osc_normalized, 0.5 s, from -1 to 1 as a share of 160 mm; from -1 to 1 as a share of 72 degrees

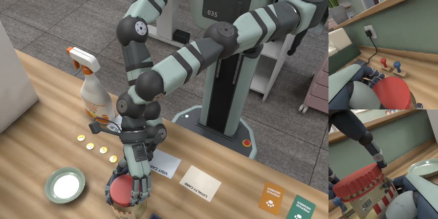R 705 8 48, 76 61 -22, 63 -78 4, 81, tips 13 -13 102, 18 85 106, 4 81 107, -10 81 104. L 706 13 116, 45 -15 -88, -42 -91 -6, 73, tips 13 2 105, 18 -84 105, 3 -83 105, -11 -79 102. Camera 925 256 803, -54 -32 -78, -51 86 -1

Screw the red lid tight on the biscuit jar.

[0.000, 0.000, 0.000, 0.000, 0.000, 0.000, -0.71, 0.000, 0.000, 0.000, 0.000, 0.000, 0.000, 0.000, 0.000, 0.000, 0.000, 0.000, 0.000, 0.008, -0.012, 0.009, -0.004, -0.005, -0.038, -0.24, 0.017, -0.255, -0.055, -0.007, 0.162, -0.006, 0.000, 0.104, -0.007, 0.006, 0.045, -0.001]
